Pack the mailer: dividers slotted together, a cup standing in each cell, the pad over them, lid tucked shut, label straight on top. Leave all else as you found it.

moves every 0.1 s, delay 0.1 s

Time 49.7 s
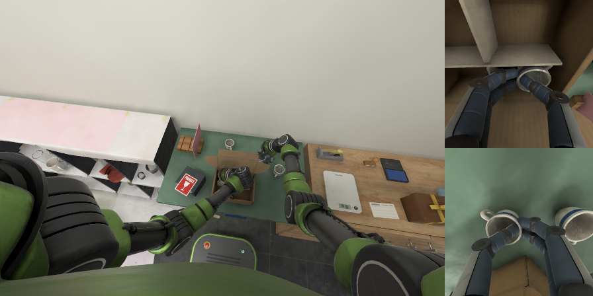C559 R559731368500600500579500439000t500494644i512506646m488506645e560644277 L505730339504595530403496526003t500510644i512490645m488491646e458654262

R520456470499497499500t500511495i500490496m500491496 L480459495504487493500t500501501m500498500
R529458455498495498500t500513494i500489495m500489495 L467464493506478488500t500502501i500499501
R533463443497494498500t500515492i500487494m500488494 L456471491509470484500m500498500
R532470435496493497500 L450475491510465482500t500502500i500499501
R524476429496492497500m500488494 L448476493511463482500i500499500
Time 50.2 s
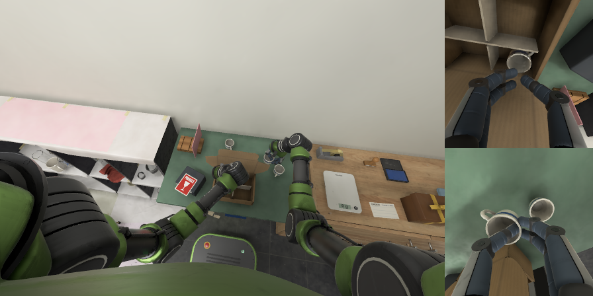C559 R568715354502600499582498443000t500494644i512506646m488506645e560652259 L494715338508592539400509501006t500512645i512489646m488489646e446655252

R513482424496491497500 L449476496510462482500t500501500i500499500
R495486425496490498500 L451477500510462482500
R476490430497490498500 L454477504510462482500
R456492440498489499500 L458478509510462483500
R440495453499488500500 L462479514510461483500
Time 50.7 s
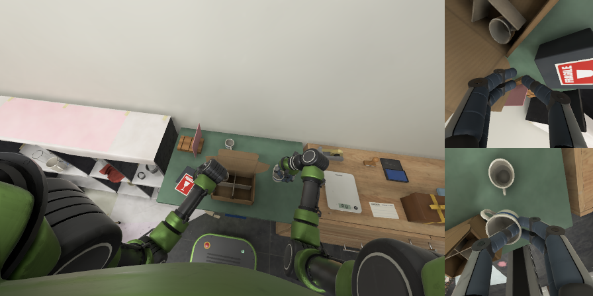C559 R571708328505600495588493452000t500494644i512506646m488506645e556655240 L477707338507584554415533459007t500513645i512488646m488489646e440655243

R430496466500488502500 L468480520509461484500
R425497477501488503500 L472482525508461484500
R422498486501489503500 L477484531508461484500
R420498494502489503500 L482486535508461484500
R419499502502490504500 L487487538507460484500
